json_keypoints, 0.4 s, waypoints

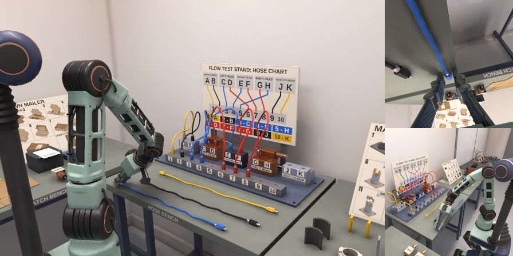R 327 282 24, -1 74 -67, -100 -2 -1, 23. Base. Camera -340 -709 572, 71 64 -29, 66 -75 -4
{"arm": {"points": [328.3, 193.4, 104.9, 348.5, 282.8, 24.5, 305.5, 281.9, 24.3]}, "base": [0.0, 0.0, 0.000]}

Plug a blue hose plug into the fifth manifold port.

{"arm": {"points": [329.1, 193.3, 105.1, 337.0, 282.6, 24.6, 317.0, 282.0, 24.5]}, "base": [0.0, -0.1, 0.000]}
